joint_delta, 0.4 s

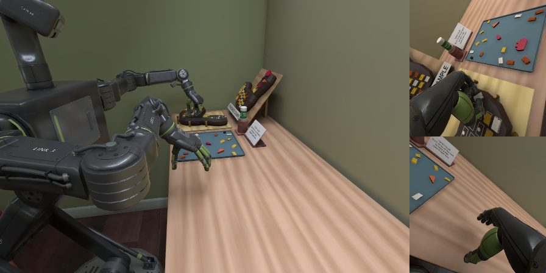R joints 88 10 -87 115 52 -94 91, 400 71 88, -1 0 -100, 98 20 -1, 88, tips 15 -5 124, 21 98 125, 4 98 126, -12 99 122, -28 99 105. L joints 92 102 -90 79 110 -73 -50, 314 626 74, -15 7 -99, -90 40 17, 3, tips 18 -33 106, 19 -59 108, 7 -45 65, -10 -41 58, -22 -41 52. Torso joints 342. Base. Camera 538 -524 461, -13 90 -41, 99 13 -4

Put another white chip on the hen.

R499500499500499501500500t500500500i500500500m500501499r500500500l500501500 L480566512516398581768497t500497498i500504498m500500500r499499499l501501500 B500500500
